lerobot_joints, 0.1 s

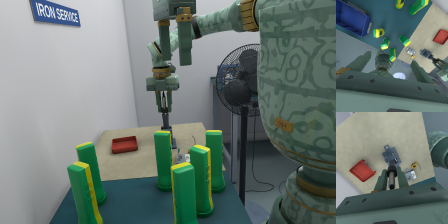R joints 80 79 -92 124 105 -92 -167, 353 -360 146, 0 0 -100, -88 48 0, 26. L joints 121 8 -98 92 147 -103 113, 412 -26 358, 0 0 -100, 0 -100 0, 110. Torso joints 370. Base. Camera 564 434 400, -26 -92 -31, -95 29 -7
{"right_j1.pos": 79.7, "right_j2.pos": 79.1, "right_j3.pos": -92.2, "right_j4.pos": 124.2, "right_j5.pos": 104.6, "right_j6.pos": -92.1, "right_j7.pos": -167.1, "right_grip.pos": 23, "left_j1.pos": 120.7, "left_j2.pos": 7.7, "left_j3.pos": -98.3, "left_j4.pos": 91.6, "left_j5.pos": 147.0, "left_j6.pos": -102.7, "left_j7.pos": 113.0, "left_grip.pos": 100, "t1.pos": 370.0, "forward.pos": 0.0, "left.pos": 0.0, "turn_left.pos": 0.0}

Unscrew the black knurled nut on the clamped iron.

{"right_j1.pos": 80.2, "right_j2.pos": 79.3, "right_j3.pos": -91.9, "right_j4.pos": 124.5, "right_j5.pos": 105.4, "right_j6.pos": -92.8, "right_j7.pos": -166.5, "right_grip.pos": 0, "left_j1.pos": 120.7, "left_j2.pos": 7.8, "left_j3.pos": -98.3, "left_j4.pos": 91.8, "left_j5.pos": 146.9, "left_j6.pos": -102.6, "left_j7.pos": 113.1, "left_grip.pos": 100, "t1.pos": 370.3, "forward.pos": 0.2, "left.pos": 0.0, "turn_left.pos": 0.0}
